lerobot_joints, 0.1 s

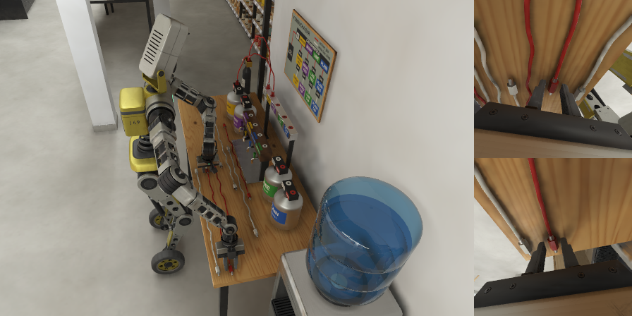R joints 45 90 -90 74 82 -44 -95, 258 -676 22, 0 -29 -96, 100 0 0, 29. L joints 60 -14 -105 81 66 -96 12, 255 -87 21, 0 30 -95, -100 -1 0, 29. Torso joints 435. Base. Camera 65 -1419 1321, 19 72 -67, 97 -22 4
{"right_j1.pos": 45.5, "right_j2.pos": 89.7, "right_j3.pos": -90.1, "right_j4.pos": 74.4, "right_j5.pos": 81.6, "right_j6.pos": -43.7, "right_j7.pos": -94.8, "right_grip.pos": 27, "left_j1.pos": 60.3, "left_j2.pos": -14.3, "left_j3.pos": -105.3, "left_j4.pos": 80.7, "left_j5.pos": 65.8, "left_j6.pos": -96.2, "left_j7.pos": 11.8, "left_grip.pos": 27, "t1.pos": 434.9, "forward.pos": 0.0, "left.pos": 0.0, "turn_left.pos": 0.0}

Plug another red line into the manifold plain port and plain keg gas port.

{"right_j1.pos": 44.8, "right_j2.pos": 88.8, "right_j3.pos": -90.5, "right_j4.pos": 73.3, "right_j5.pos": 81.6, "right_j6.pos": -42.7, "right_j7.pos": -94.6, "right_grip.pos": 27, "left_j1.pos": 59.7, "left_j2.pos": -14.0, "left_j3.pos": -105.8, "left_j4.pos": 80.2, "left_j5.pos": 65.0, "left_j6.pos": -95.1, "left_j7.pos": 11.4, "left_grip.pos": 27, "t1.pos": 434.9, "forward.pos": 0.1, "left.pos": 0.0, "turn_left.pos": 0.0}
